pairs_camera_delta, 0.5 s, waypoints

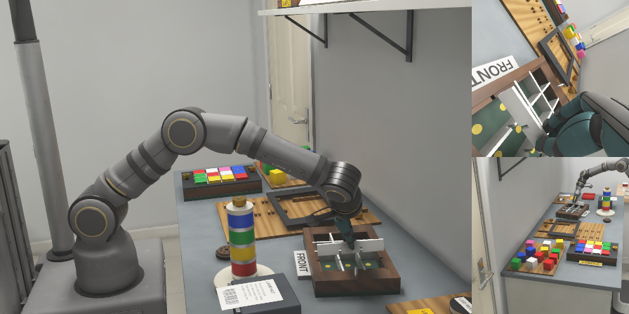R 254 191 1077, 33 91 26, 4 -29 96, 0, tips 13 33 104, 18 45 106, 4 46 105. Base. Camera 1493, -7 -96 -28

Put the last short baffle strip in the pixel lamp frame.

position x=+0 y=+2 z=+1 rotation rx=-0.1 ry=+0.1 rz=-0.1 thumb thumb_x=+2 thumb_y=+8 thumb_z=-3 index index_x=-1 index_y=-6 index_z=-2 middle middle_x=+0 middle_y=-4 middle_z=-2 | base forward=+0 left=-1 turn_left=+0.0
